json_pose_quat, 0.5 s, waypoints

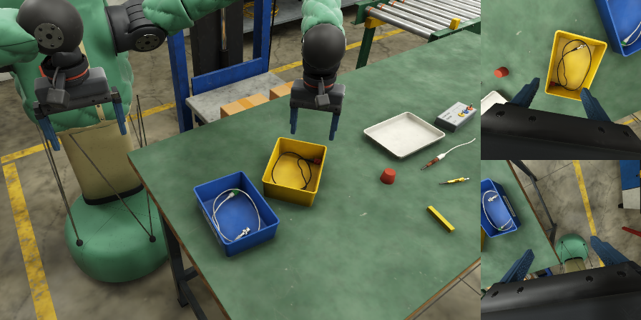R 640 31 260, 0 0 -100, 0 -100 0, 110. L 692 506 160, 3 2 -100, -66 -75 -4, 80. Camera 1246 75 680, -68 30 -67, 40 92 0
{"right": {"position": [0.640, 0.031, 0.260], "rotation": [0.001, 1.000, 0.000, -0.001], "gripper": 0.110}, "left": {"position": [0.692, 0.506, 0.160], "rotation": [0.015, -0.935, 0.355, -0.011], "gripper": 0.080}}

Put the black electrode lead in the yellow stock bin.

{"right": {"position": [0.641, 0.031, 0.259]}, "left": {"position": [0.691, 0.506, 0.187], "rotation": [0.000, -0.935, 0.355, -0.001]}}
